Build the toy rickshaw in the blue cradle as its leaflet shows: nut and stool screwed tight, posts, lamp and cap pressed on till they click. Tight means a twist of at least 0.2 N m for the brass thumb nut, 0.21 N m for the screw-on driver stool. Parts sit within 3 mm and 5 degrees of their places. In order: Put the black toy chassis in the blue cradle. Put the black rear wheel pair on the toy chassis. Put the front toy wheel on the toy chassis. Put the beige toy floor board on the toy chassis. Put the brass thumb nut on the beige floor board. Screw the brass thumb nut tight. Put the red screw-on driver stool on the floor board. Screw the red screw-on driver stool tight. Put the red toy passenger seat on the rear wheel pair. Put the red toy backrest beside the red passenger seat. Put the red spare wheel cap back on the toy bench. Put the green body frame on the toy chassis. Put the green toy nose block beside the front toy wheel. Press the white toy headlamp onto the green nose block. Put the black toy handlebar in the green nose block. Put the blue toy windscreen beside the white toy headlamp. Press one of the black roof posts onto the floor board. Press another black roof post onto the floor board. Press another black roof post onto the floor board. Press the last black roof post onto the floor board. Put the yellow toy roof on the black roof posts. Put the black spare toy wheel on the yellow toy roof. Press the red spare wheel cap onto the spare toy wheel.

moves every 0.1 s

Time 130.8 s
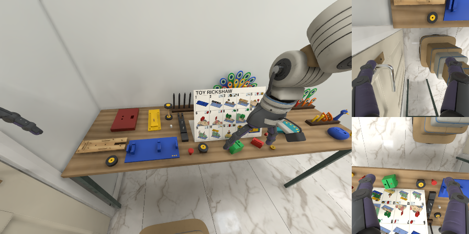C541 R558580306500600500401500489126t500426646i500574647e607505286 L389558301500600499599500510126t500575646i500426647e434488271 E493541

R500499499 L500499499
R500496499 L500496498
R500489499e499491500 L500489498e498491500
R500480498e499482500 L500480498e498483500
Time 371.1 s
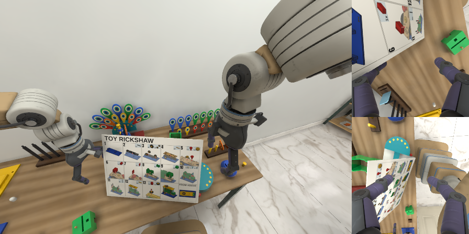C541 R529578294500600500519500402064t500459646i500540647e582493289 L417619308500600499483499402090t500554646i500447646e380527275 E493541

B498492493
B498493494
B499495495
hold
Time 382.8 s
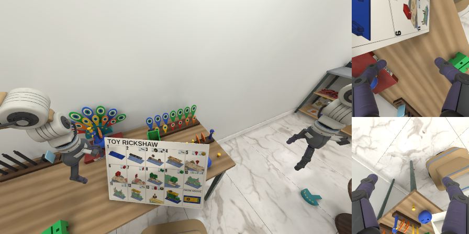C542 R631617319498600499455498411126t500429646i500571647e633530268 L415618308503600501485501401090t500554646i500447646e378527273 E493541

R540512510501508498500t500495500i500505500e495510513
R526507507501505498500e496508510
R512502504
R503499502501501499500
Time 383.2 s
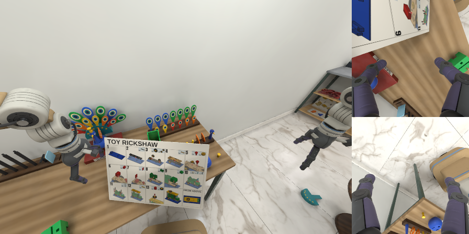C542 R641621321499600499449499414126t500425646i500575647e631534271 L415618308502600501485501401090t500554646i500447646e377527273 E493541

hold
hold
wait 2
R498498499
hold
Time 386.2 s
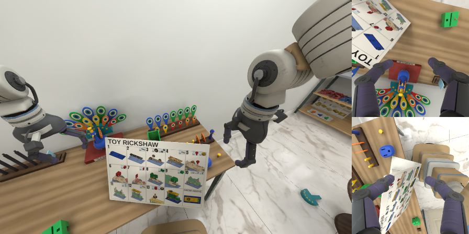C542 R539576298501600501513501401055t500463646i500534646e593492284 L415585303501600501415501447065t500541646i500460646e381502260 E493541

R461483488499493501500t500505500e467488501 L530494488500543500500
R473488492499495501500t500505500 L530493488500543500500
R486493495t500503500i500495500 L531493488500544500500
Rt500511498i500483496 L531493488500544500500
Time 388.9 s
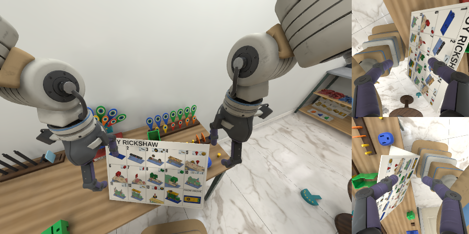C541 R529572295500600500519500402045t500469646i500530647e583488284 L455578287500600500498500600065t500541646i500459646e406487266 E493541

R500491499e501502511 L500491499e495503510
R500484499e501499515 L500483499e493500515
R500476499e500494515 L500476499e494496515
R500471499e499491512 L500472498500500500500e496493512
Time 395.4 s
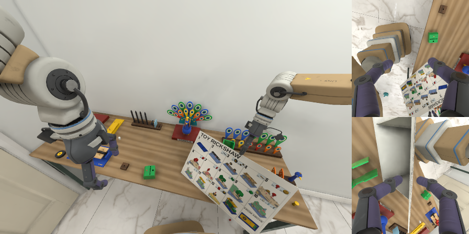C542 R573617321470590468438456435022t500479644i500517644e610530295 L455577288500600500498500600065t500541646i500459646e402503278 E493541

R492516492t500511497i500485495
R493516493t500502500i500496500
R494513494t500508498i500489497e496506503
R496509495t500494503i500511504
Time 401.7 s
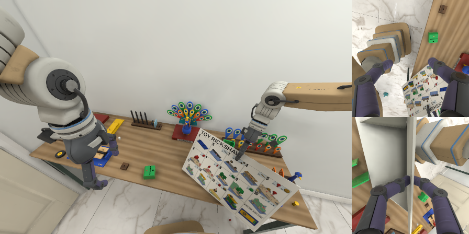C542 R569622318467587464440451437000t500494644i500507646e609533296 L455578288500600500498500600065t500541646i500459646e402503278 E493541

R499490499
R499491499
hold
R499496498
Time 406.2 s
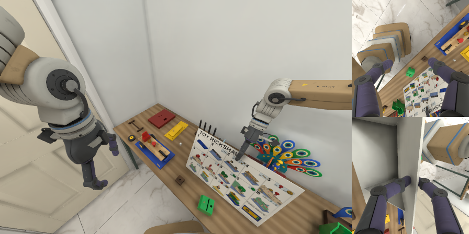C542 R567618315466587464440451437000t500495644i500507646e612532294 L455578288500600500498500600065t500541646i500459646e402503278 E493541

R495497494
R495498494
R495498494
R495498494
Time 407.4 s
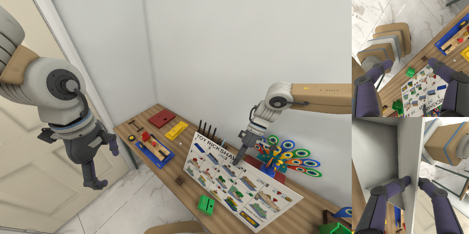C542 R563619311466587464440450437000t500495644i500507646e613533293 L455578288500600500498500600065t500541646i500459646e402503279 E493541

R503501502
R503501503
R503501502
R503501502
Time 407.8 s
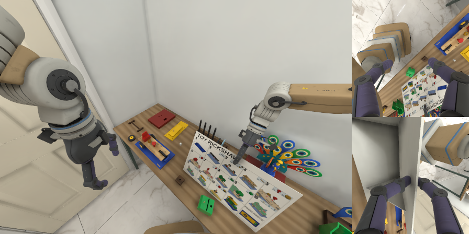C542 R564620312466587463441450437000t500495644i500507646e613533294 L455578288500600500498500600065t500541646i500459646e402503279 E493541

R503501502
R503501502
R503501503
R503502503
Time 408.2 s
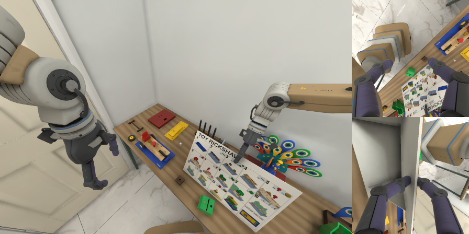C542 R566621314466587463441450437000t500495644i500507646e612534295 L455578288500600500498500600065t500541646i500459646e402503278 E493541

R503502502
R503501502t500526483i500456463
R503501502
R503501502
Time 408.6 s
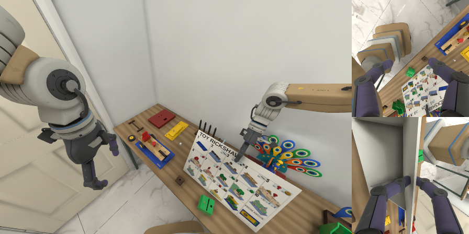C542 R568622316466587463441450437000t500495644i500507646e611534295 L455578288500600500498500600065t500541646i500459646e402503278 E493541

R502501502
R502502502
R503502502
R503502502
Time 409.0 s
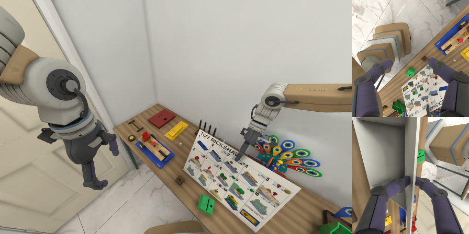C542 R569622318466587463441450437000t500495644i500507646e610534296 L455578288500600500498500600065t500541646i500459646e402503278 E493541

R502502502
R502502502
R503502502
R503501502
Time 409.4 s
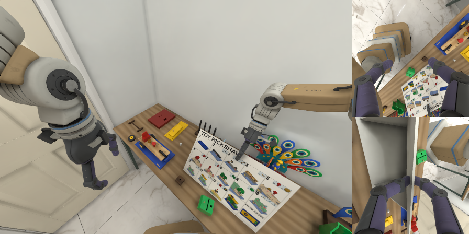C542 R571624319466587463441450437000t500495644i500507646e609535297 L455578288500600500498500600065t500541646i500459646e402503278 E493541

R502501502
R502501502
R502501502
R502501502
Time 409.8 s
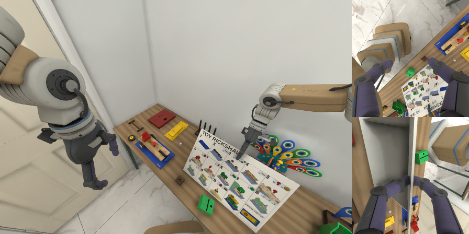C542 R572625321466587463441450437000t500494644i500507646e608535298 L455578288500600500498500600065t500541646i500459646e402503278 E493541

R502501502
R501501501
hold
hold
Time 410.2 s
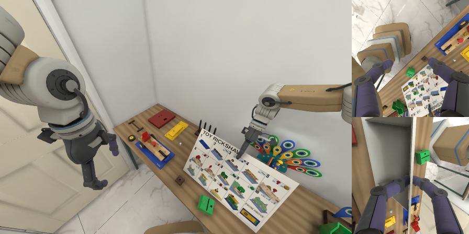C542 R573625322466586463441450437000t500494644i500507646e607536298 L455578288500600500498500600065t500541646i500459646e402503278 E493541

R499498498500500500500
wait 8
Rt500517490i500470481
Rt500503499i500494498
Rt500498500i500501500
Rt500497500i500504500
Rt500493500i500508500
Rt500477500i500523499
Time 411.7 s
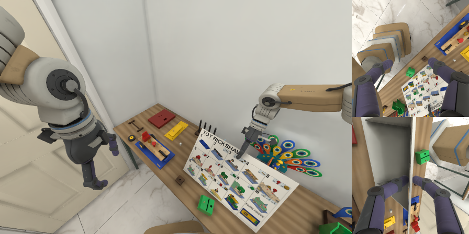C542 R573625322466586463441450437008t500488645i500512646e607536298 L455578288500600500498500600065t500541646i500459646e402503278 E493541

Rt500479501i500521500
Ri500515501
Ri500506501
hold
R499498499
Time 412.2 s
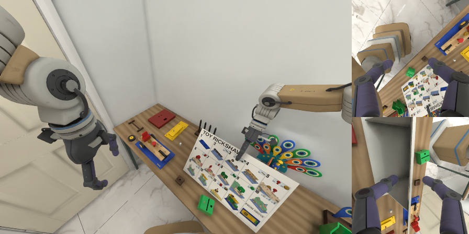C542 R573625322466586463441450437045t500469646i500531647e607536298 L455578288500600500498500600065t500541646i500459646e402503278 E493541

R500496500
R501492502
R503487504
R505482506
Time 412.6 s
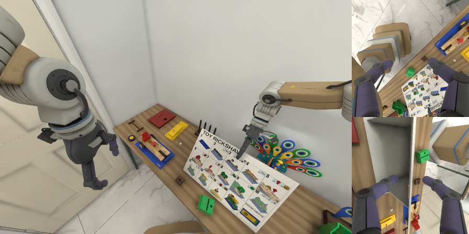C542 R574622323466587463441450437045t500469646i500531647e606534299 L455578288500600500498500600065t500541646i500459646e402503278 E493541

R507477507
R508476508
R507476508
R503479504501499499500t500498500i500502500
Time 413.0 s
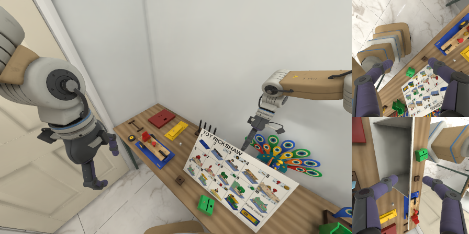C542 R578613327466587464441450437045t500469646i500531647e603529300 L455578288500600500498500600065t500541646i500459646e402503278 E493541

R494483497503496499500
R483485487506492499500t500494500i500506500
R470479479511486500500
R461473474514482499500t500492500i500509500
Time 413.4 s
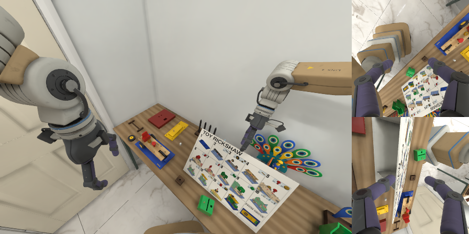C542 R570606322472591470450459424056t500463646i500536647e607524295 L455577288500600500498500600065t500541646i500459646e402503278 E493541

R455469471516479498500
R453468471515477498500t500492500i500508500
R452467470514476497500t500493500i500507500e483472499
R453468470513476496500t500492500i500508500e473469503
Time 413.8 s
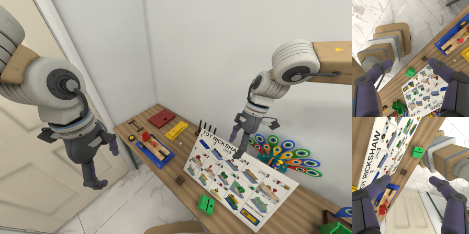C542 R552593312484597483476480405074t500454646i500544647e607515292 L455577288500600500498500600065t500541646i500459646e402503279 E493541

R452469469512476496500t500493500i500508500e465467504
R453469469511476495500t500492500i500508499
R455471470510477494500t500493500i500508499
R461474474509480494500t500494500i500507500
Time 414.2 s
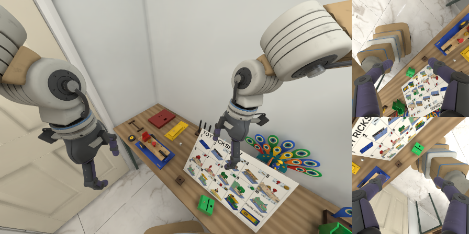C542 R534582301496600497508497400092t500445646i500554646e591501293 L455578288500600500498500600065t500541646i500459646e403503279 E493541

R471481480506485496500t500496500
R482488487503491498500
R492494493501496499500
hold
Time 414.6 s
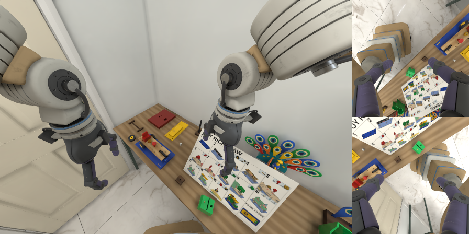C541 R527578297500600501520501402099t500442646i500557647e581495292 L455578288500600500498500600065t500541646i500459646e403503279 E493541

R501499499
hold
hold
hold
R501499499
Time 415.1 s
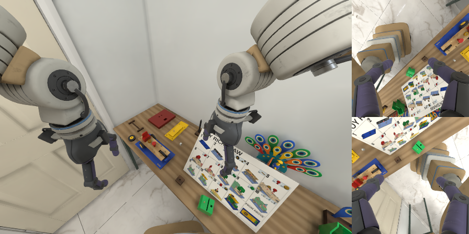C542 R527578297500600501519501402099t500442646i500557647e581495292 L455578288500600500498500600065t500541646i500459646e403503279 E493541

hold
hold
hold
R501500498 L500500498
R501505498e500515506 L500505498e500508500
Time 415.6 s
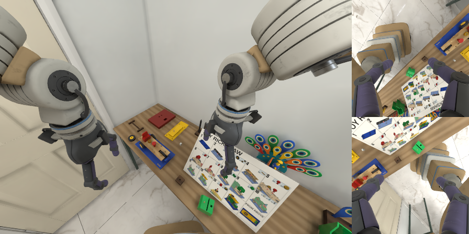C542 R528578297500600501519501402099t500442646i500557647e581495292 L455578288500600500498500600065t500541646i500459646e403503279 E493541

R500513499e500529512 L500513499e500516500
R500521499e499539514 L500521499e500523501
R500526499e497541515 L500526499e500526503
R500525499e497538512 L500525498e500525503
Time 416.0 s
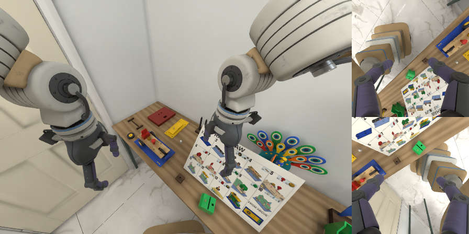C542 R528579297500600501519501402099t500442646i500557647e581500296 L455579288500600500498500600065t500541646i500459646e403503279 E493541

R500523499e497533508 L500523498e500523502
R500521498e498528505 L500521498e500522501
R500520498e499525503 L500520499e500522501
R500519498e499522501 L500519499e500522501
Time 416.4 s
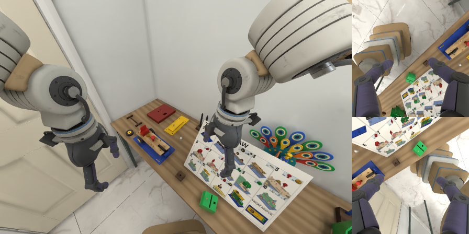C542 R527580297500600501519501402099t500442646i500557647e580503299 L455579288500600500498500600065t500541646i500459646e403503279 E493541

R500515499e500519499 L500515499e500520499
R500509498e500513498 L500509498e500513498
hold
hold
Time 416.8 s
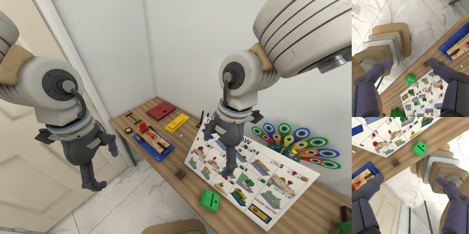C542 R527577296500600501519501402099t500442646i500557647e581503298 L455577287500600500498500600065t500541646i500459646e402503278 E493541

R501499499 L501499499
hold
hold
B499499498
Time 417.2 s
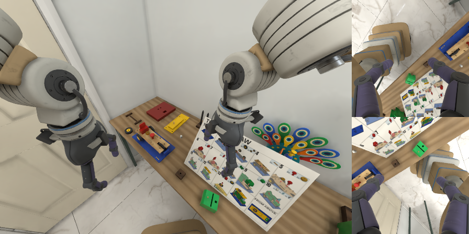C542 R528578296500600501519501402099t500442646i500557647e581503298 L455577287500600500498500600065t500541646i500459646e403503278 E493541

B498497493
B496495487
B493493481
B490490474
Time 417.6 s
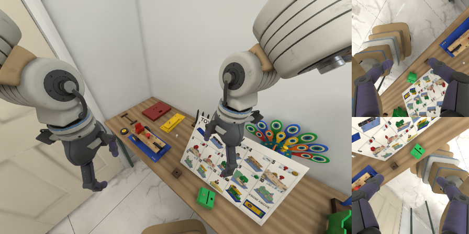C542 R528578296500600501519501402099t500442646i500557647e580503298 L455578287500600500498500600065t500541646i500459646e402503278 E493541

B488488468
B487486462
B484483455
B482481450
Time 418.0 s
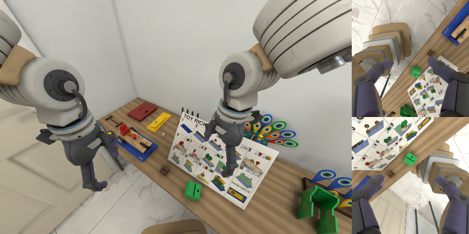C542 R528578296500600501519501402099t500442646i500557647e579503300 L455578287500600500498500600065t500541646i500459646e401503277 E493541

B479479444
B478478439
B476476434
B474474430
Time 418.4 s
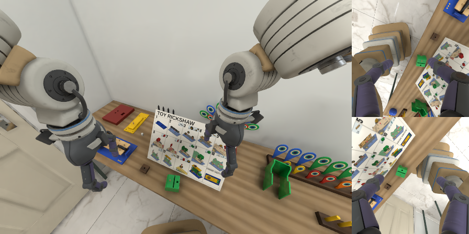C542 R528578296500600501519501402099t500442646i500557647e578503300 L455577287500600500498500600065t500541646i500459646e400503277 E493541

B472472426
B471472422
B470471419
B469470417
